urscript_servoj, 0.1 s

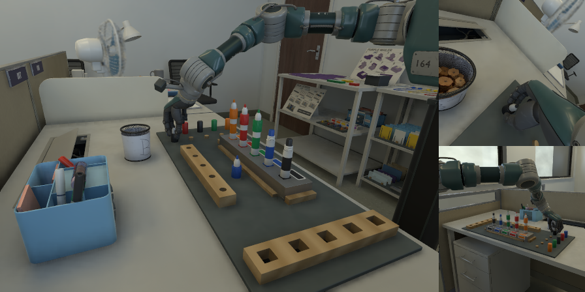R joints 93 39 -124 66 -113 71 -68, 655 -381 36, 1 0 -100, 27 -96 0, 19, tips 16 32 125, 22 66 125, 4 65 124, -10 40 66, -21 39 59. Torso joints 621. Base. Camera 840 393 304, -38 -85 -36, -92 40 3
servoj([1.6264, 0.6883, -2.1613, 1.1481, -1.9718, 1.2435, -1.1829])
rq_move(205)
set_thumb([0.016, 0.032, 0.125])
set_index([0.022, 0.066, 0.125])
set_middle([0.004, 0.065, 0.124])
set_ring([-0.010, 0.040, 0.066])
set_little([-0.021, 0.039, 0.059])
set_torso([0.621])
set_base([0.000, 0.000, 0.0000])

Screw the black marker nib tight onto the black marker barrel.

rq_move(252)
set_thumb([0.017, 0.044, 0.123])
set_index([0.022, 0.059, 0.123])
set_middle([0.004, 0.058, 0.121])
set_ring([-0.010, 0.040, 0.065])
